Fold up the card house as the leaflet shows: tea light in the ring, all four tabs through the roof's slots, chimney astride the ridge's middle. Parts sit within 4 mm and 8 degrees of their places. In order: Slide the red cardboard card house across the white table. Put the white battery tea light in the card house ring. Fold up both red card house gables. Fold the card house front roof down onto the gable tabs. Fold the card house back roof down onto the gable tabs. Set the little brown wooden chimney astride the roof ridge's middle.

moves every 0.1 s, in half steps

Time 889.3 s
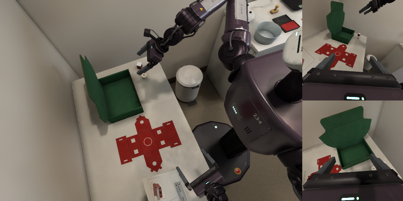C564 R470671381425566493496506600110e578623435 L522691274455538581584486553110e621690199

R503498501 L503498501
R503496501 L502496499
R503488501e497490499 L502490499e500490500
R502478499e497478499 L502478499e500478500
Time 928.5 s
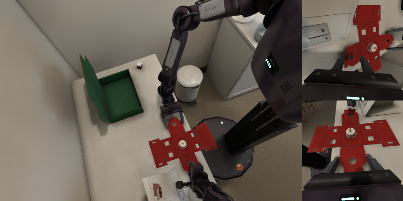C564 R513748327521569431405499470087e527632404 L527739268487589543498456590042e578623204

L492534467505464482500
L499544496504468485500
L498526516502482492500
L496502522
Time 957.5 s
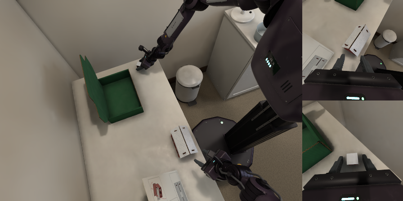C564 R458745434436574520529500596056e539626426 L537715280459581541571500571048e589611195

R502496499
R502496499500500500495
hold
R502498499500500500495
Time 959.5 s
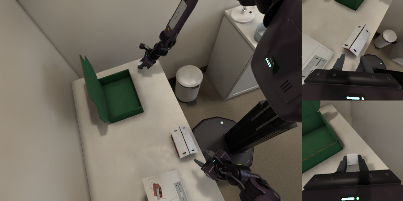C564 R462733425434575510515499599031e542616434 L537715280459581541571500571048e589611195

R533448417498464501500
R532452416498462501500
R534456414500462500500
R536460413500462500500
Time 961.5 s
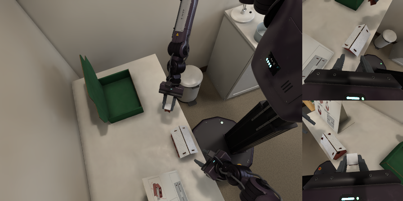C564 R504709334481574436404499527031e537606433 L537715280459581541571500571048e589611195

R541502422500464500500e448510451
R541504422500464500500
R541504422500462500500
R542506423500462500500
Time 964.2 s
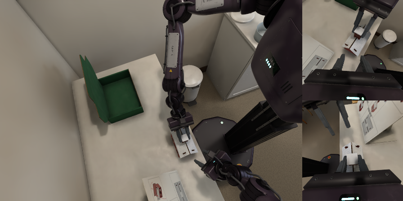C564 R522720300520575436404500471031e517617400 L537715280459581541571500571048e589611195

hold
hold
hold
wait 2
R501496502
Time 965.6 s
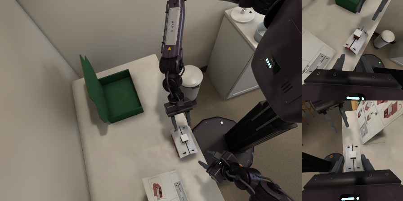C564 R519700309519574436404500471052e519602414 L540706277459581541571500571048e598604192

R499480513 L507482496
R501492504
R501498502
hold
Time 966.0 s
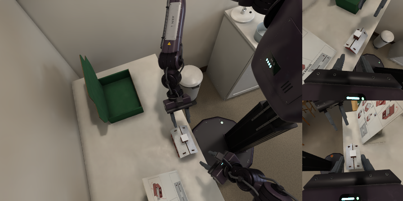C564 R518696312520575436404500471052e520600416 L540703276459581541571500571048e600603192

hold
L503498501
hold
hold
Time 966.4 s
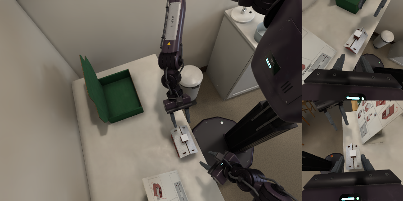C564 R518696312520575436404500471052e520600416 L540703276459581541571500571048e600603192

L501498502
hold
L502498503
hold
hold
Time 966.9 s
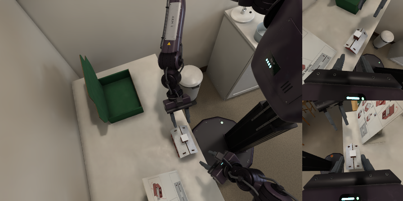C564 R518696312520575436404500471052e520600416 L540702276459581541571500571048e600603192

hold
hold
hold
hold
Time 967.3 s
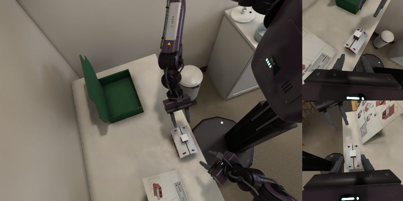C564 R518696312520575436404500471052e520600416 L540702276459581541571500571048e600603192

hold
hold
hold
hold
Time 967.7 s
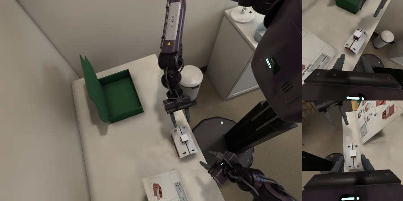C564 R518696312520575436404500471052e520600416 L540702276459581541571500571048e600603192

done
